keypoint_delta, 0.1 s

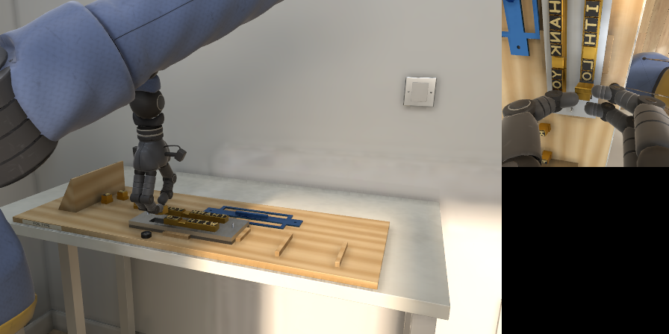R -227 378 1029, 3 100 8, -34 9 -94, 13, tips 0 -22 159, 15 18 161, -15 10 159. Base. Camera 447, 0 26 97, 100 -1 0

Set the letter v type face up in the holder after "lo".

R500496500495500488504498513t500504497i500495497m500499499 B500500500
